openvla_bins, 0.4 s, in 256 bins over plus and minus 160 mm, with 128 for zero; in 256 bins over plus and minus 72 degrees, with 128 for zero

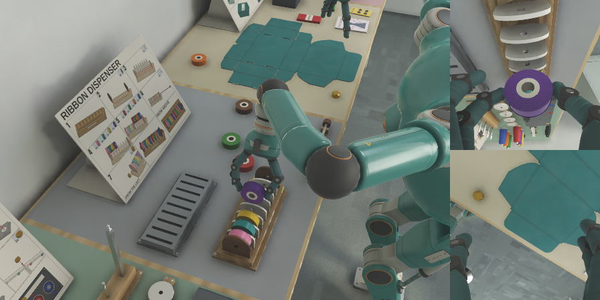R 372 -426 1571, 1 73 68, -29 -65 70, 126, tips 0 -75 146, 12 74 147, -12 74 147. L 68 92 1134, -17 93 33, 87 30 -40, 65, tips 0 40 146, 12 -54 146, -12 -29 146. Base. Camera 1750, -1 -73 -68

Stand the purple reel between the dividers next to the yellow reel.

128 128 128 128 128 128 255 128 128 128 128 128 128 128 128 128 129 137 131 127 128 129 100 128 128 128 128 128 128 128 128 128 128 128 128
